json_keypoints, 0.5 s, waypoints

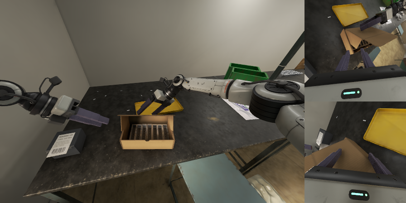R 596 31 117, -1 64 -77, 47 -67 -57, 110. L 451 213 203, 29 -61 -74, -23 -79 56, 44. Base. Head 0 37. Camera 157 0 531, 80 0 -60, 0 -100 0
{"right": {"points": [596.4, -45.9, 209.2, 565.0, 75.1, 154.6, 626.0, -12.5, 80.3]}, "left": {"points": [415.6, 285.9, 291.9, 443.3, 187.6, 221.2, 458.0, 238.3, 185.3]}, "base": [0.0, 0.0, 0.000], "head": [-0.001, 0.640]}

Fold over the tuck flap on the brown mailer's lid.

{"right": {"points": [596.2, -46.0, 208.8, 564.5, 74.8, 153.9, 625.9, -12.7, 79.8]}, "left": {"points": [442.2, 292.8, 279.3, 454.3, 175.6, 240.3, 446.4, 209.8, 187.0]}, "head": [0.000, 0.640]}
